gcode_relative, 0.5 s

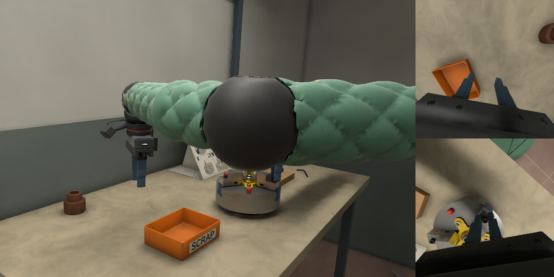R 627 90 126, 0 0 -100, -74 67 0, 16. L 850 450 151, 0 0 -100, 87 -50 0, 46. Base. Camera 208 1048 451, 57 -80 -21, -81 -59 5

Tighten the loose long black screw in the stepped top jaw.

T1 G91 G1 X3.7 Y-0.7 Z0.0 A0.1 B0.1 C38.5 S0.0
T2 G91 G1 X-0.3 Y-0.2 Z0.3
